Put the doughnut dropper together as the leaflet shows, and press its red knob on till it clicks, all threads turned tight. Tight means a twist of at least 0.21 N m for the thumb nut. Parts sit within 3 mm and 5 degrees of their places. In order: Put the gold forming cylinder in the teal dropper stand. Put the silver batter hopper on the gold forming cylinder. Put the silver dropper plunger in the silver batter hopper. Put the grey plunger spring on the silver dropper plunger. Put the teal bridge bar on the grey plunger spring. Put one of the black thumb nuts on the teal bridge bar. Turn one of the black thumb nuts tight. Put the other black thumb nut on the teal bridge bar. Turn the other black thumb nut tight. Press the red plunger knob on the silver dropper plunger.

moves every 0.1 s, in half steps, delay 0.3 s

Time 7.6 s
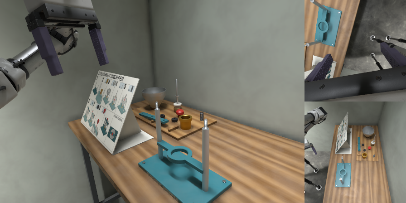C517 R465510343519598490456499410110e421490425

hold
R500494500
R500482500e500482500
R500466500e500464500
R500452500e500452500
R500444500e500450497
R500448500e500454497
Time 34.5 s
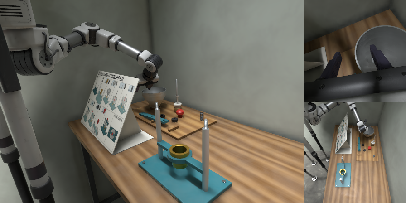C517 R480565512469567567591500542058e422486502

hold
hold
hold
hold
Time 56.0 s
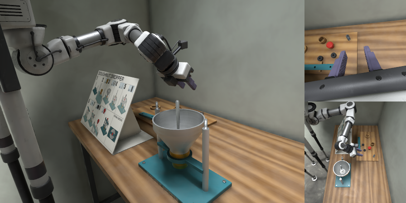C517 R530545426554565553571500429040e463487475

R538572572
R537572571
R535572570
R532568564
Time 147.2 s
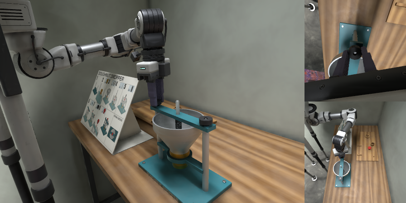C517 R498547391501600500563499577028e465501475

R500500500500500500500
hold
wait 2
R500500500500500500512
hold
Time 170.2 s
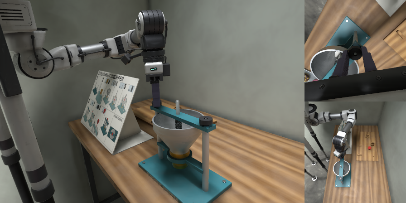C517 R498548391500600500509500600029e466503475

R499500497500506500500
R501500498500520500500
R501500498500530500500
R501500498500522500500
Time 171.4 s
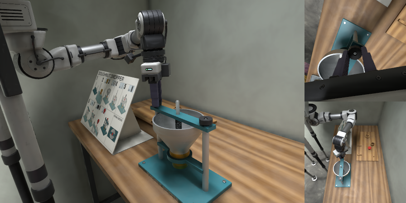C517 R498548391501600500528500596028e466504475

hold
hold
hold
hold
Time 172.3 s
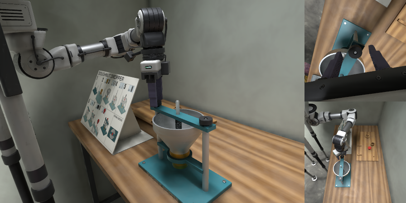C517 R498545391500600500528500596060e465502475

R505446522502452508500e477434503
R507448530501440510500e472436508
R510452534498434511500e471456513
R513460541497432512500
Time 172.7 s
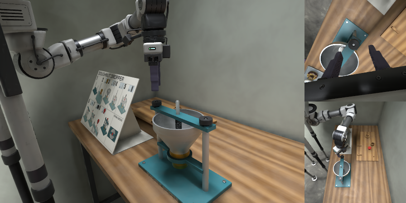C517 R499533393496600500508500600060e464491474

R514466546494432513500
R515468549494432510500
R517472550494432510500e468500530
R518474551492432509500e468502530
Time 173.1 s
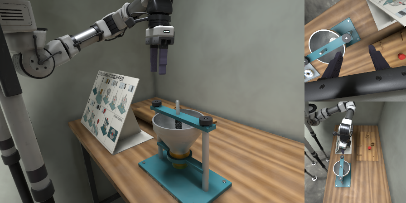C517 R501524401489599496461500592060e458480477

R518478551490432508500
R518478551491432506500
R520480552490432505500
R522482553488432504500
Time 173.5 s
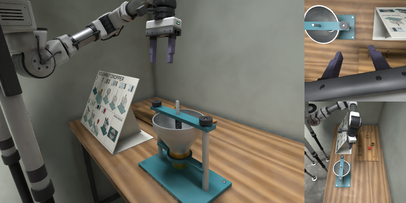C517 R505518411488598484421500562060e451479483

R522486556489432503500
R524488557490432501500
R525492555488432500500
R527498556488432497500e451508527
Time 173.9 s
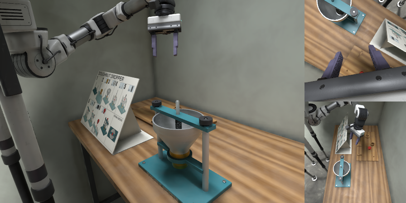C517 R509514422495596471401500516060e441478489

R526504558489432496500e455522529
R528512559489432496500
R526518558490430494500
R526528553492430493500
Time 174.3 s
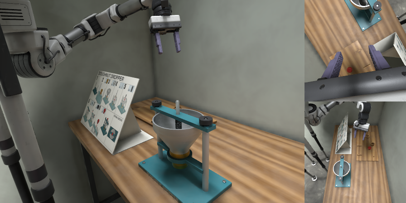C517 R515512434512593465406500467060e430477495

R524534549494432491500
R521542546495432490500e457494509
R519548542495430490500e468510511
R518552536496430488500e480514509
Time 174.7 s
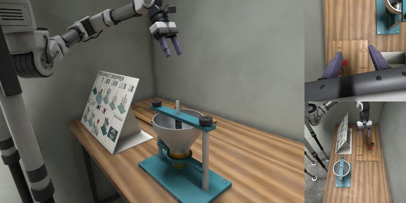C517 R521517446533590470434500425060e420479499

R515556533497430489500e490514508
R514556527498432487500e505510503
R512558526501430487500e519500495
R509558524503430488500e535492488
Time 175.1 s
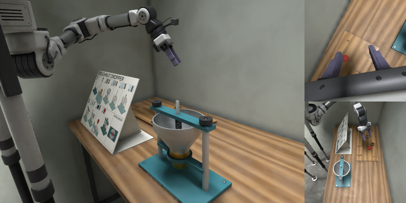C517 R524527454551585489478500402060e413480501

R507558523503430488500
R505560522504430489500
R501562522506430490500
R499560521508430491500
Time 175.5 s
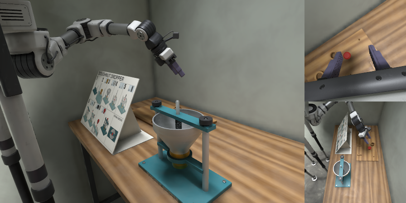C517 R527540460557580516527500404060e417480501

R499560518510430492500
R495562516509430494500
R493562515510432495500e592536453
R493562515511438497500e579532454
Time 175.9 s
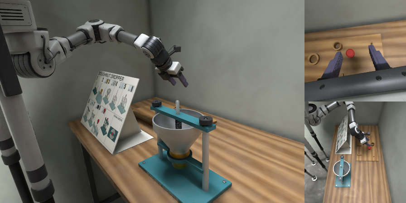C517 R527552464548575546570500428060e432483496

R494560513510446499500
R494564513507460500500
R497566512504474500500
R501562517503486499500
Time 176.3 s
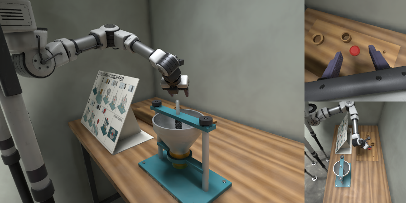C517 R526565468523569568595500468060e450491488

R503554518
R502532513
R500512504
hold
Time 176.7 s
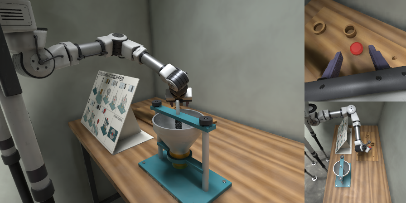C517 R526578471511567574599500484060e458501483

hold
R502512508
R503526518
R503536525
R503538525
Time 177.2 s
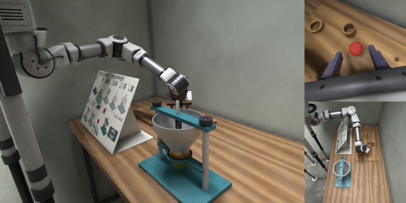C517 R526581472512567574599500484060e458504483

R503536525
R504530521
R500520512
hold
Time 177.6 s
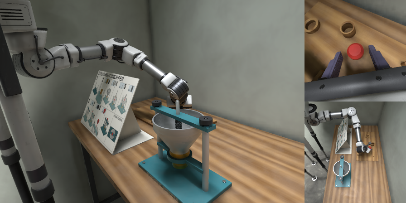C517 R527588477512567574599500484060e457507484

R500500500
hold
R502500501500502500460
R500500500500502500460
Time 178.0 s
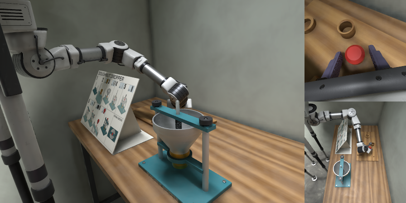C517 R527592480512567574599500484060e457510484

R500500500500500500460
hold
R500500500500500500460
R500500500500500500460
R500500500500500500490
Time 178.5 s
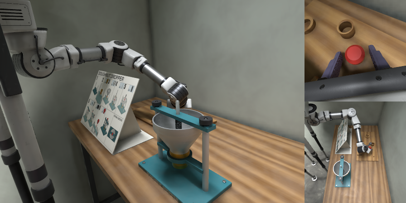C517 R527592480512567573599500483058e457510484

R500500500500500500490
R500500500500500500490
hold
hold
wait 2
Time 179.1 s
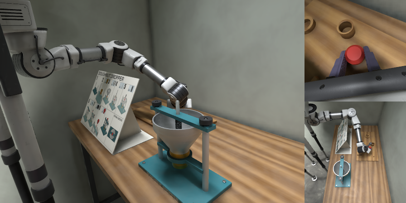C517 R527592480512567573599500484038e457510484

R501474498
R500446496
R500420481500506500500
R499410462500512500500
R503406445500522500500
R504410432500530500500
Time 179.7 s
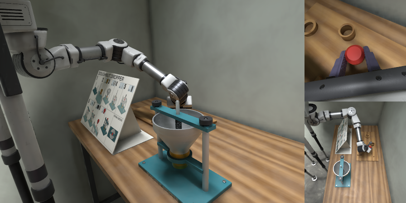C517 R528586479512567573599500483038e456506485

R503414422500536500500e491434492
R502420415500538500500
R501426409500540500500
R500430407500540500500
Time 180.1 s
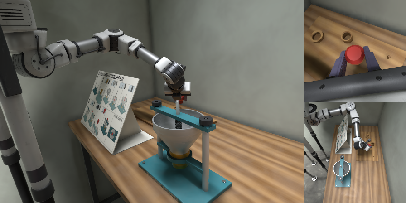C517 R528568469523567571595500469038e454494485

R497434405500538500500
R494438401499538502500e502480489
R494444398500538500500e509500494
R490450396500538500500
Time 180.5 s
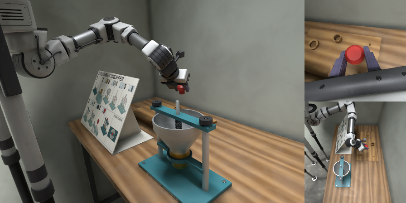C517 R528552450542567561582500443038e452482483

R489456391498540499500
R487460387498540499500
R486466388500538500500e530508474
R487468387500538500500e538524472
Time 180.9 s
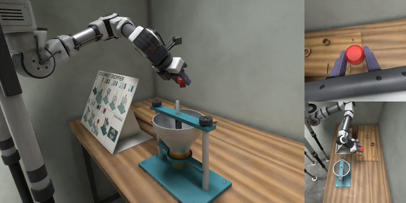C517 R526540428557567547563500423038e454480480

R488470385500540500500e537516466
R489472383500540500500e532496459
R490482384500538500500e534498455
R492496390498538499500e532504454
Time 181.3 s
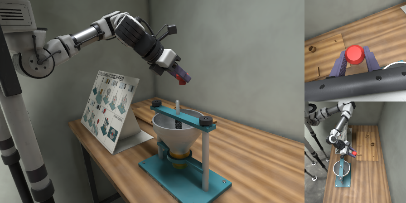C517 R523532404568567529539500408038e460480474

R493514411498532499500
R492526439500524500500
R495522469
R499510490
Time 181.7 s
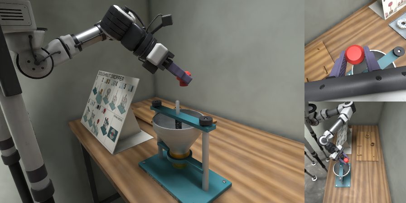C517 R520528380574567509512500401038e467480465

R501502498497502501500
hold
R501498503500500500500
R496498502
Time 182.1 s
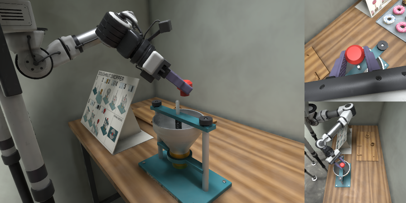C517 R519532372574567501501501400038e470482461

R478500501
R464502502
R471506501
R488508500502500501500
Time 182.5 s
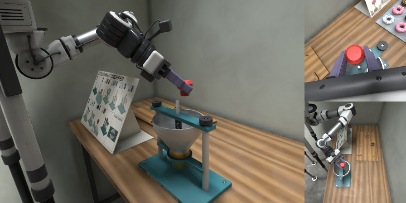C517 R519532372574567500500500400038e470482462

R498510499
R501510498
R500512500
R500512500
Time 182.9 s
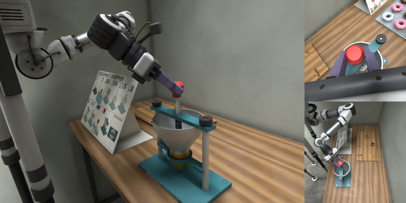C517 R514533372574567500500500400038e470482462

R500514500
R500514500
R500514500
R500514500
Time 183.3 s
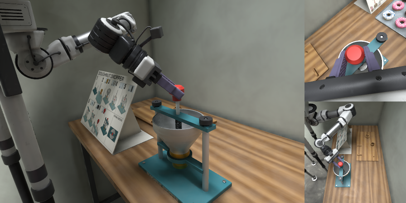C517 R514535372574567501500500400038e470483461

R500514500
R500512500
R500514500
R500518500
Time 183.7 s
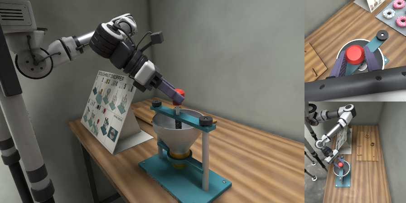C517 R514538372574567501500501400038e471485461

hold
hold
R499508502
R499500502
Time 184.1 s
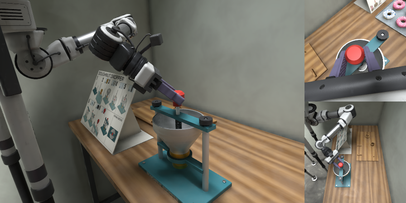C517 R514539372575566501500500400038e471485461

R499496502
R500492500
hold
hold
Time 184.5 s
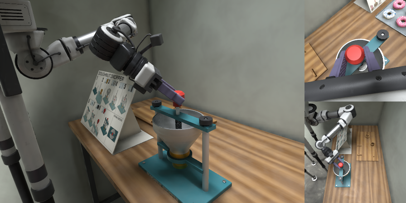C517 R514539372574567501500500400038e471485461

hold
R498498499498500499526
R498502499
hold
R497498501
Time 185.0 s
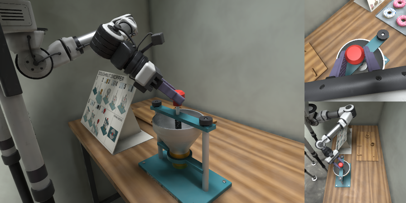C517 R514539372574568501500501400038e471485461

R486482501
R471462501
R458444500
R449432500
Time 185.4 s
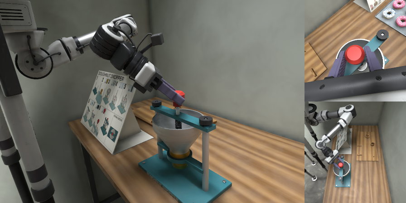C517 R514539372574567500500500400049e471485461

R447428498
R449430500
R455438501
R464450502
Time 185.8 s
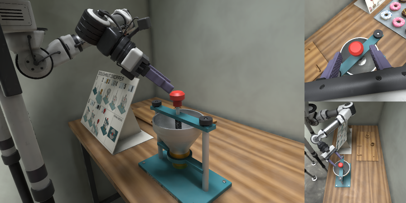C517 R506528372574567500500500400064e469479462

R481472500
hold
R500500500
hold
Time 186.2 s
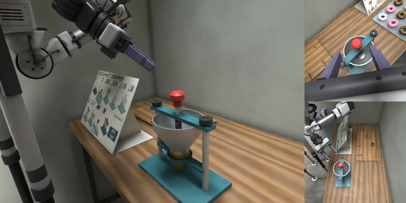C517 R496515372574567500500500400064e466473462

R500500500500502500500
hold
hold
hold
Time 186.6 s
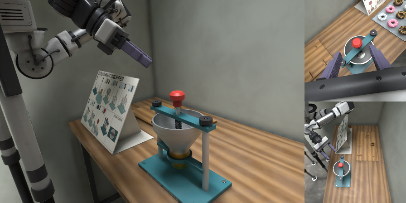C517 R495513372574567500500500400064e465472462

hold
hold
hold
hold
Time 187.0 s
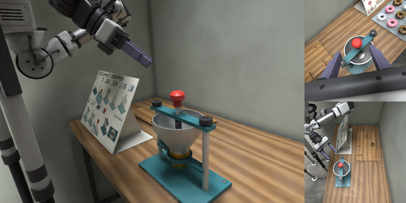C517 R495513372574567500500500400064e465472462

hold
hold
hold
hold
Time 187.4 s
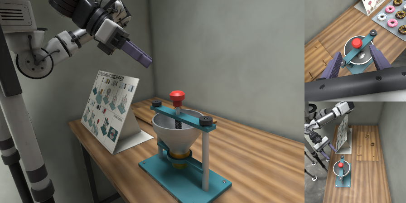C517 R495514372574567500500500400064e465472462

done
